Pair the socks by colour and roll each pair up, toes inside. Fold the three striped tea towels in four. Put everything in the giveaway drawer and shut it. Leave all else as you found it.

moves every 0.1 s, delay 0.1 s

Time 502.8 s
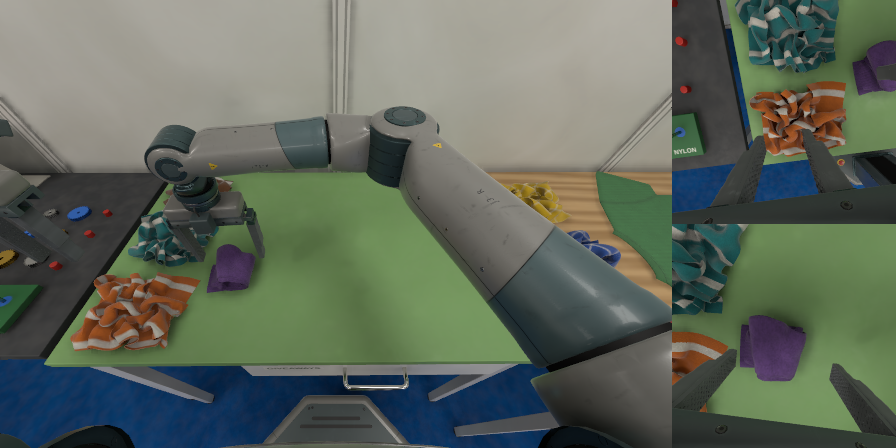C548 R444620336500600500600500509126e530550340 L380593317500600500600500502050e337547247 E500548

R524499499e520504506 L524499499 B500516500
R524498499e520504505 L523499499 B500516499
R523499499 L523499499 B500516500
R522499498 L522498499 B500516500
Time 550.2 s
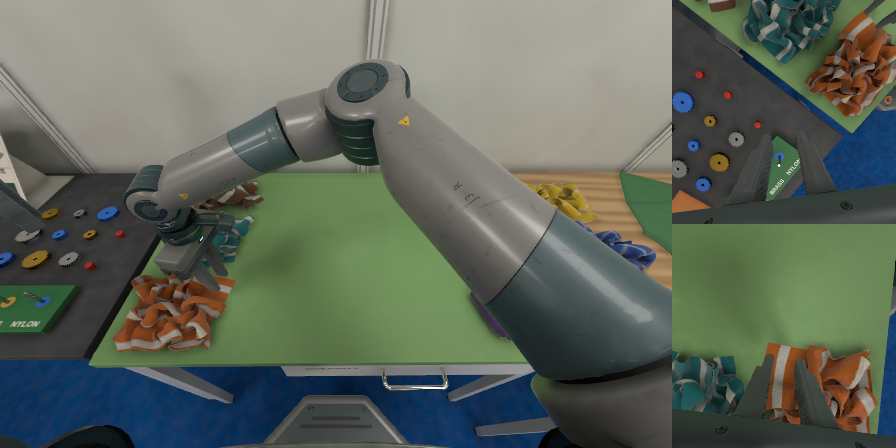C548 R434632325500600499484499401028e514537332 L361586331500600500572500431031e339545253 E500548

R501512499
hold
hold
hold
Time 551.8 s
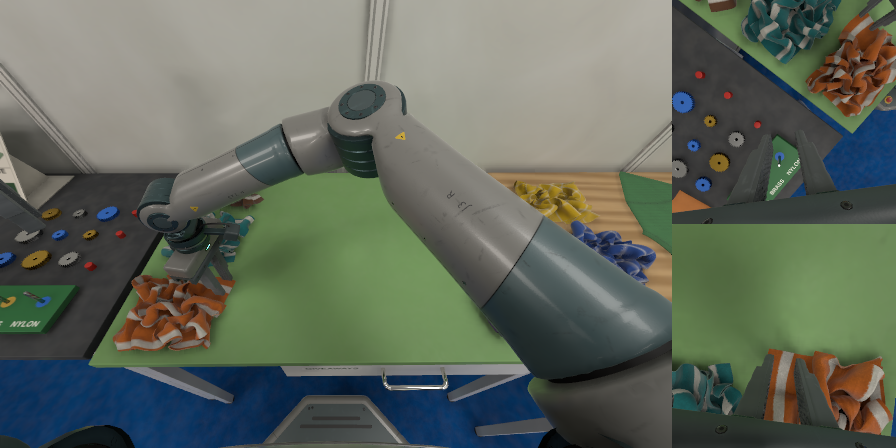C548 R435637326500600500485500401028e515541333 L361586331500600500572500431031e339545253 E500548

R501504500
R501505500
R501505499
hold
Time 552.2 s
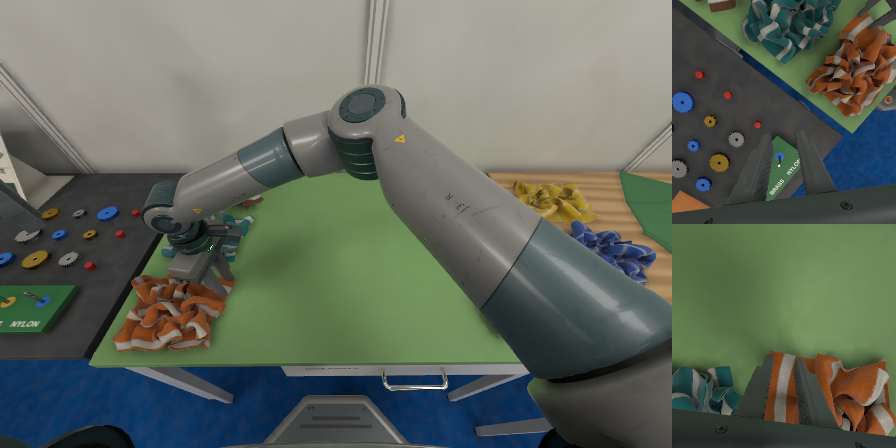C548 R435639326500600500484500401028e515542333 L361586331500600500572500431031e339545253 E500548

R501501499
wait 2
R501500499
R501501499
hold
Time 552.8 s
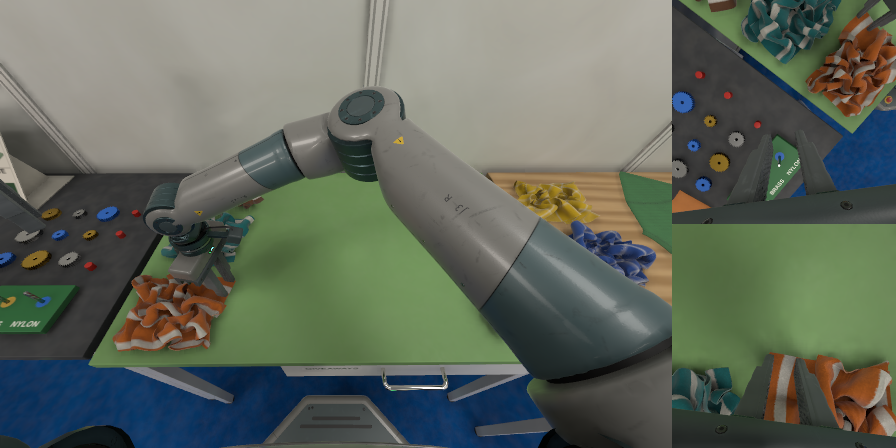C548 R435640326500600500485500401028e515542333 L361586331500600500572500431031e339545253 E500548

R501502499500500500497
hold
hold
R501501500501500500495
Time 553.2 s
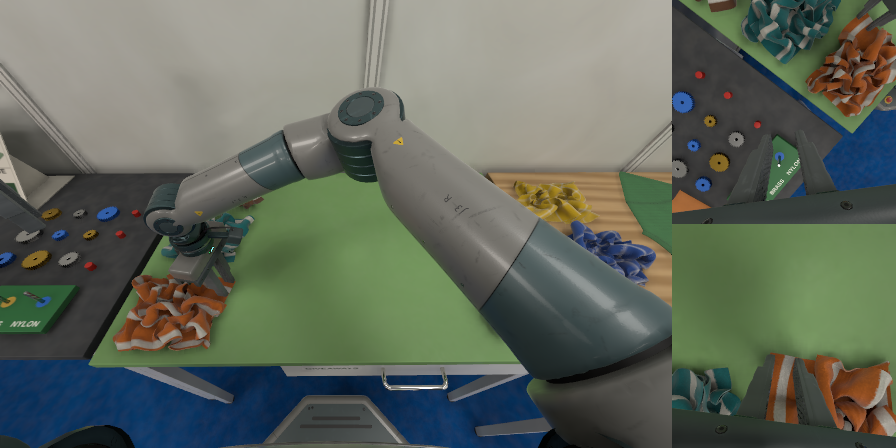C548 R435640326500600500484500401025e515543333 L361586331500600500572500431031e338545253 E500548

hold
hold
R501501499500500500500
R501501499500500500494
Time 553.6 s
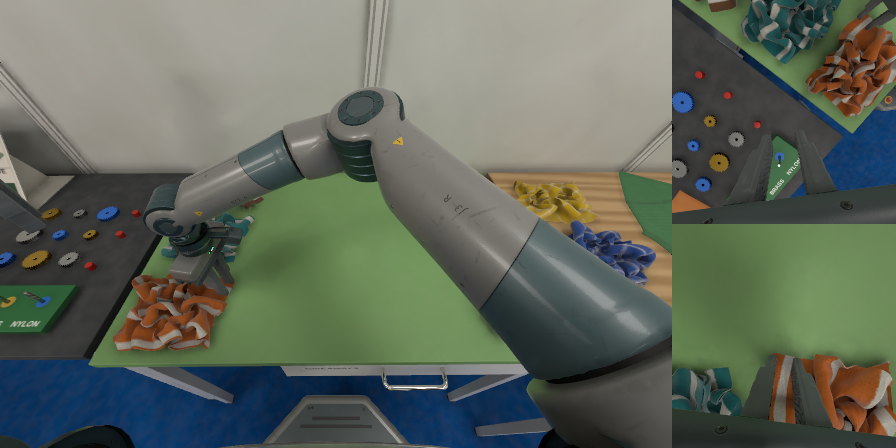C548 R435640326500600500485500401021e515543333 L361587331500600500572500431031e338545253 E500548

hold
hold
hold
R501501500500500500494
hold
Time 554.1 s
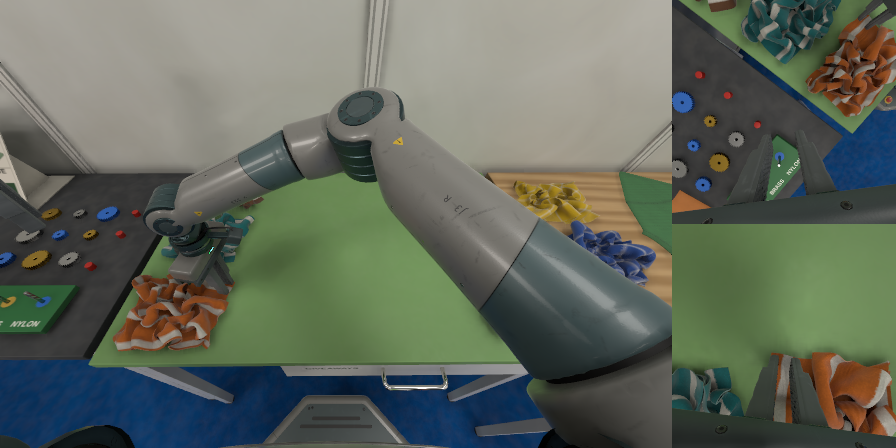C548 R435640326500600500484500401015e515543333 L361586331500600500572500431031e338545253 E500548

hold
hold
R501501499501500500497
hold
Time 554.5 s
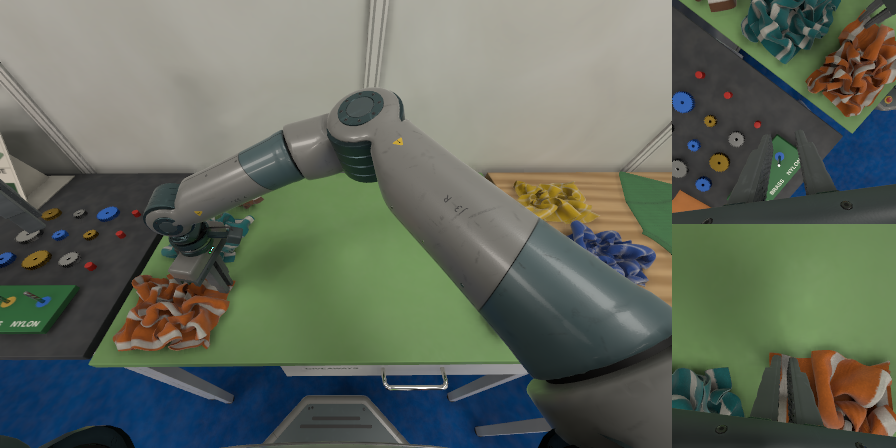C548 R435640327500600500484500401004e515543333 L361586331500600500572500431031e338545253 E500548

R501501499500500500503
hold
R501501499500500500495
hold
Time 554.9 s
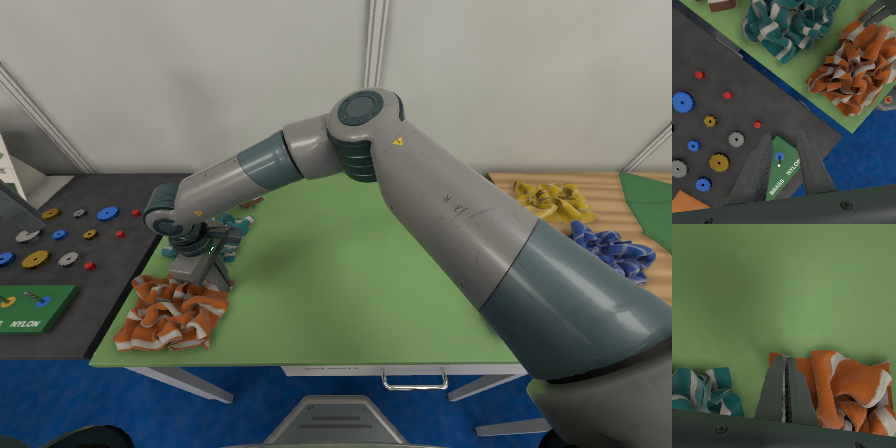C548 R435640326500600500484500401004e515543333 L361586331500600500572500431031e338545253 E500548

hold
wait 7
R501498499
R502495499500500500517
R501495498
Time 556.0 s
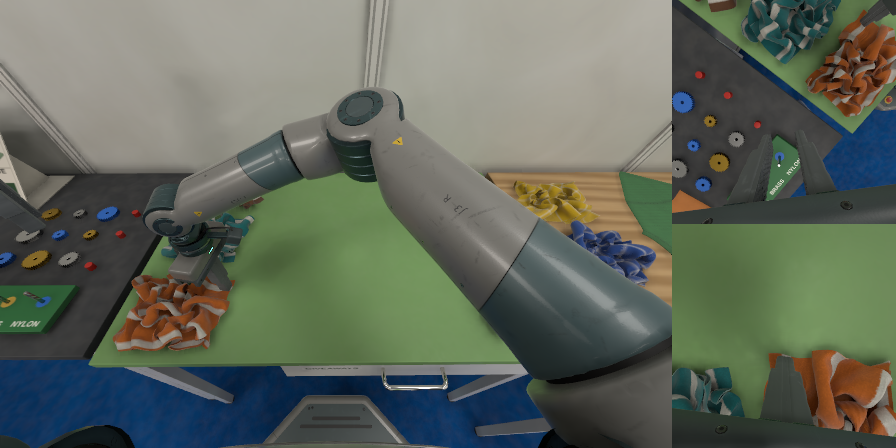C548 R435640326500600500485500401000e515542333 L361586331500600500572500431031e338545253 E500548

R501496497500500500519
R500497496
R500498495500500501516
R500499495
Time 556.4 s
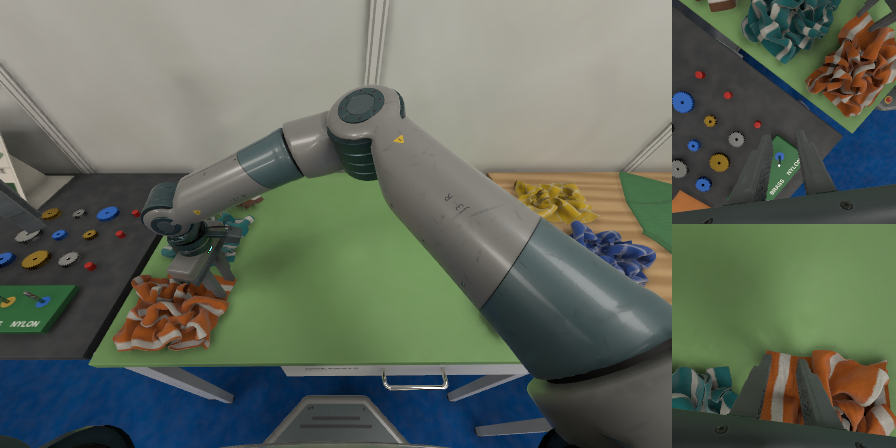C548 R435639326500600500485500401047e515542333 L361586331500600500572500431031e339545253 E500548

R500500495
R501500497500500500500
R501501498
R501502499
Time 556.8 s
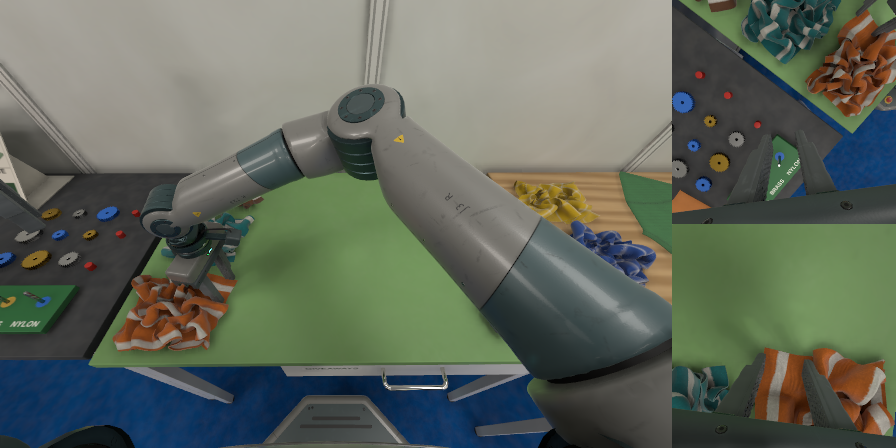C548 R435639325500600500485500401050e515542333 L361586331500600500572500431031e339545253 E500548

R501502499
R501502499
hold
hold
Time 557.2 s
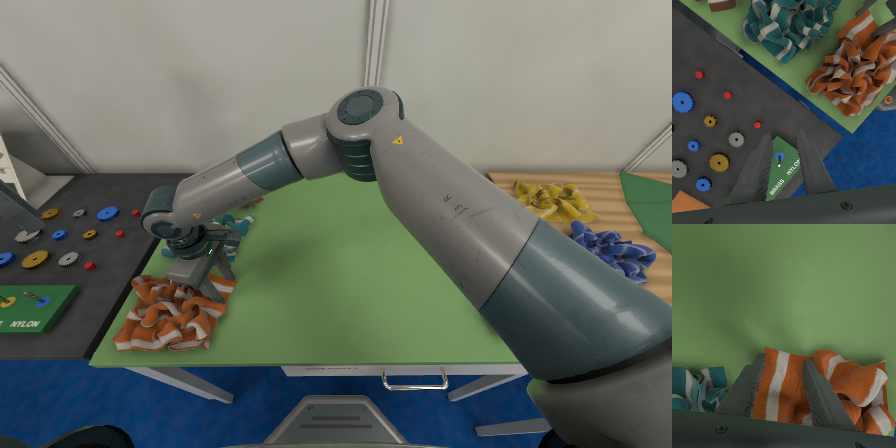C548 R435640325500600500485500401050e515542333 L361586331500600500572500431031e339545253 E500548

hold
hold
R501501499
R501502499
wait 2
R501503499500500500492
hold
R501502499
hold
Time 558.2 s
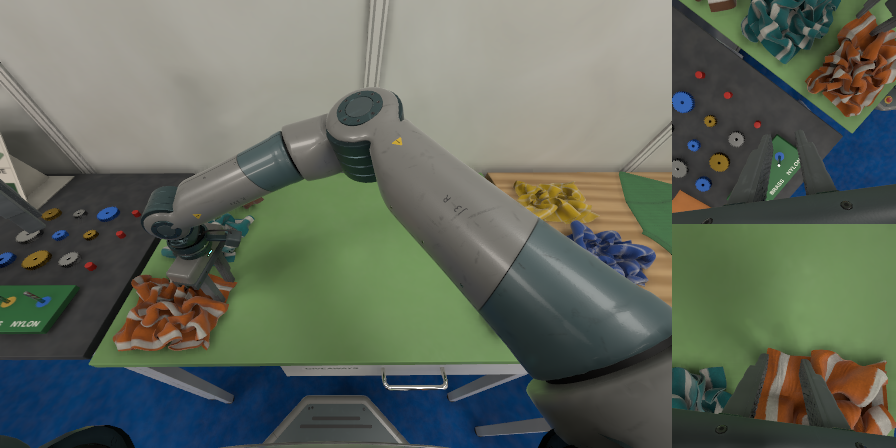C548 R435640325500600500485500401042e515543333 L361586331500600500572500431031e338545253 E500548

R501502499501500500494
hold
R501502499500500500493
R501503499500500500500
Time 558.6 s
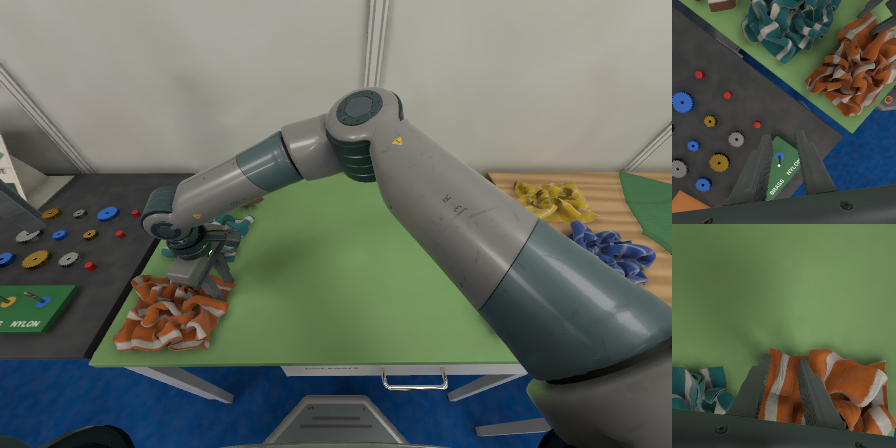C548 R435640325500600500485500401030e514542333 L361586331500600500572500431031e338545253 E500548

R501502500500500500494
hold
R502502499500500500493
hold
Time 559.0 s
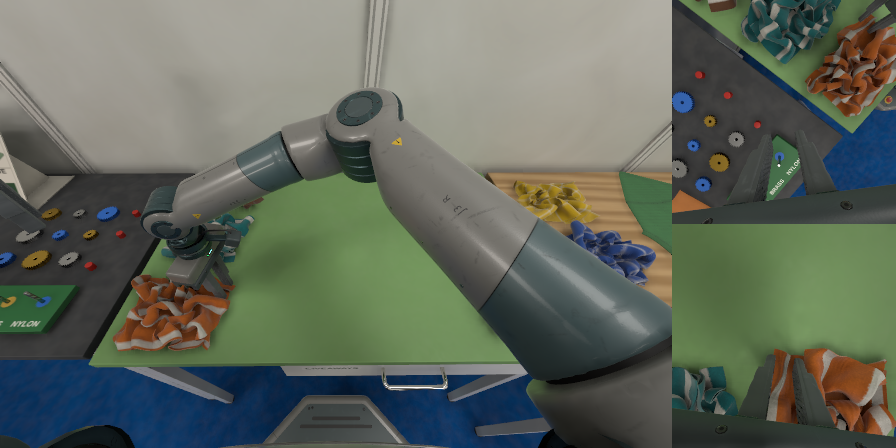C548 R435640325500600500485500401017e515543333 L361586331500600500572500431031e338545253 E500548

R502503499501500500493
hold
R501502500501500500496
R501502500500500500500
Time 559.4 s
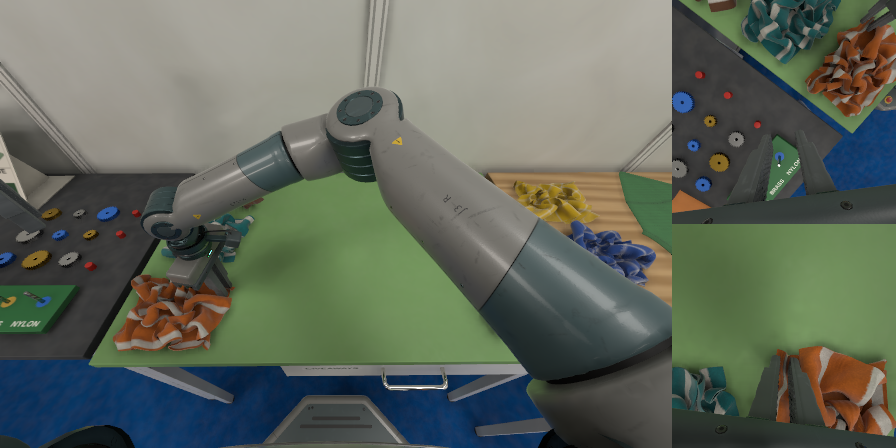C548 R435640325500600500485500401007e515542333 L361586331500600500572500431031e338545253 E500548

hold
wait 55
R502501499
R502499499
R502498499500500500495
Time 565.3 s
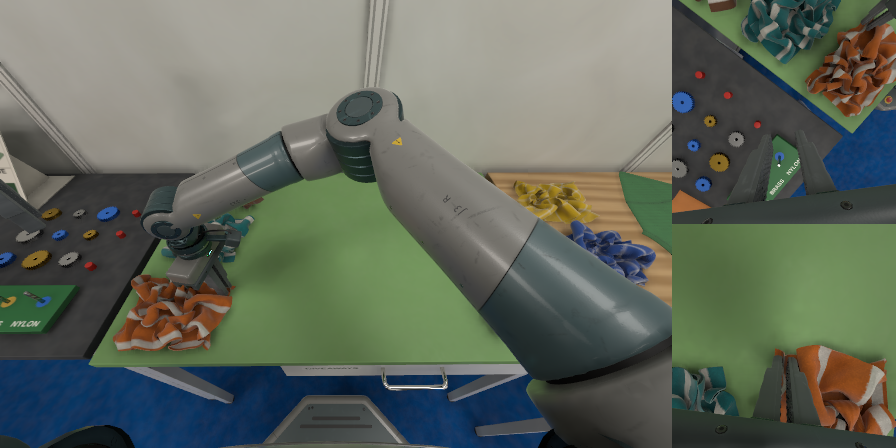C548 R435640325500600500485500401006e515542333 L361586331500600500572500431031e338545253 E500548

R502496500
R503491500
R504487500
R507481501
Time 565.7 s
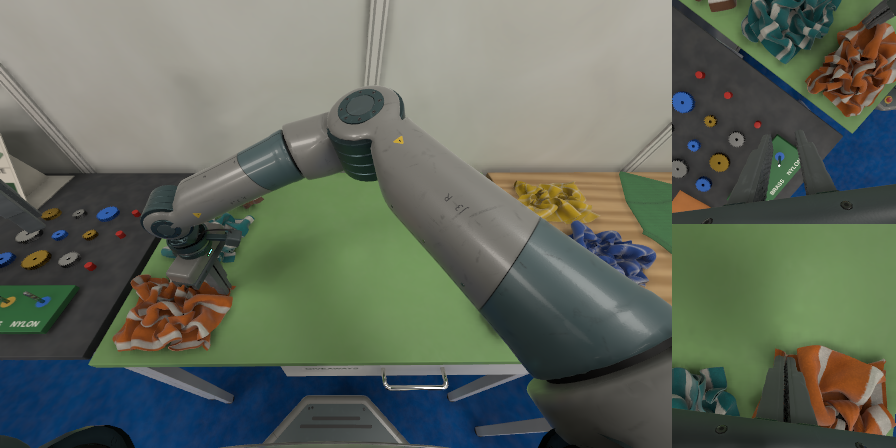C548 R436639325500600500485500401002e516541333 L361586331500600500572499431031e339545253 E500548

R509479501
R512478502
R514481502
R516486503
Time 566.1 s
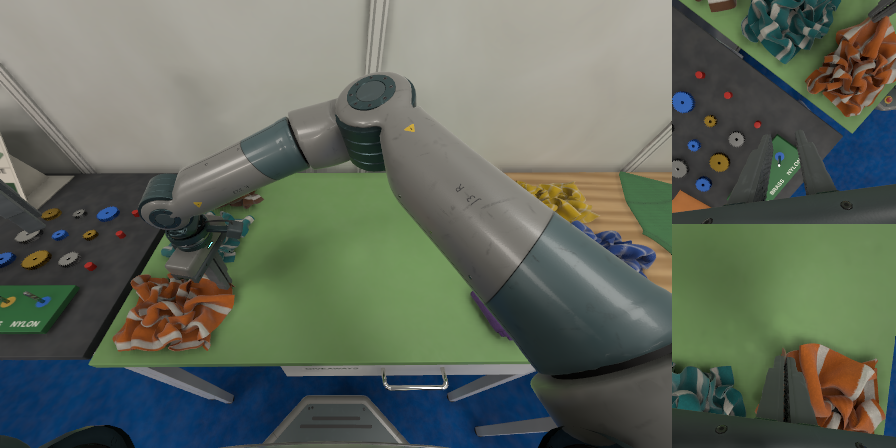C548 R438633325500600500485500401002e518538334 L361586331500600500572500431031e339545253 E500548

R518490503500499500500
R520493503500498500500
R522494504500497500500
R524495504500497499500
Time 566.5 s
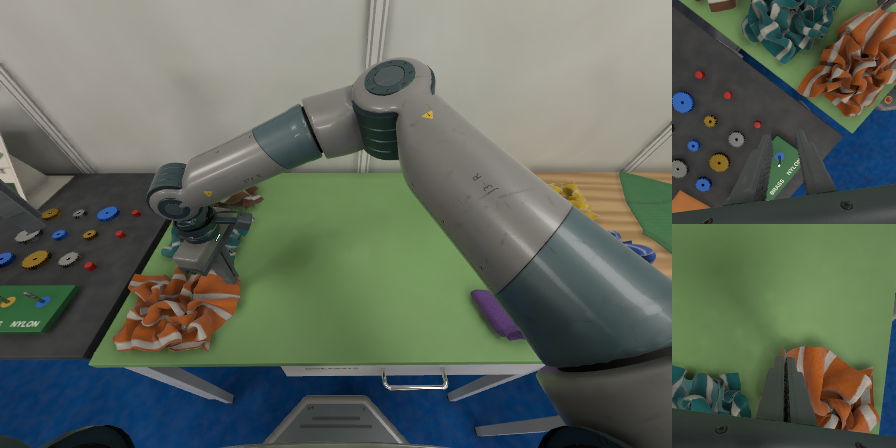C548 R443630327500600500485500401002e523535336 L361586331501600500572499431031e339545253 E500548

R527495505
R529496506500498499500
R531496507500498500500
R534497507500497500500
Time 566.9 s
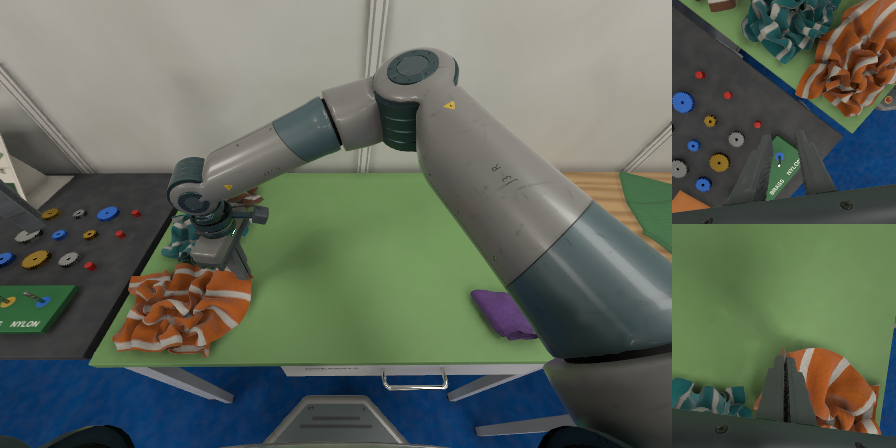C548 R452628329500600500488500401002e533532339 L361586331501600500572499431031e338545253 E500548

R536497507500497500500
R539497508500497500500
R540497508
R543497509500498500500
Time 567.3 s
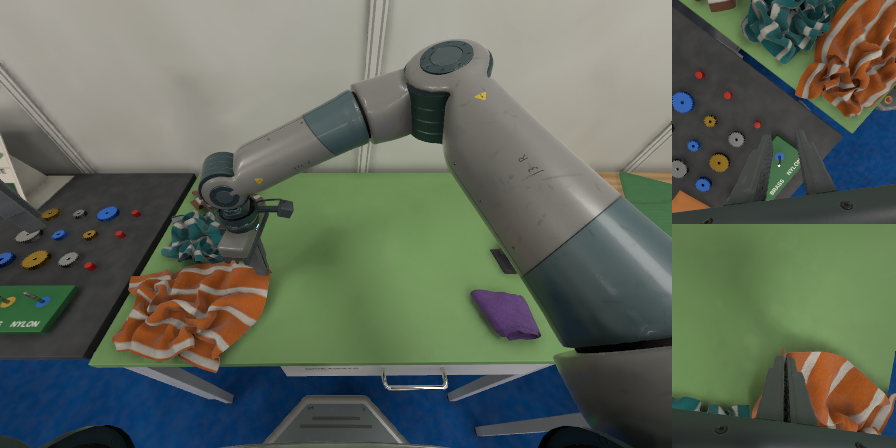C548 R463627332500600500491500400002e544531342 L361586331501600500572499431031e338545253 E500548

R545497509500497500500e540493504
R547497510
R549498510500497499500
R552498510
